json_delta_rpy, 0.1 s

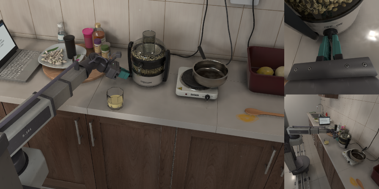R 691 -310 937, 25 -83 -50, -95 -31 3, 9. Base. Camera -596 -655 1892, 76 15 -63, 20 -98 0

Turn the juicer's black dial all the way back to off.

{"arm": {"grip": 0.00}}
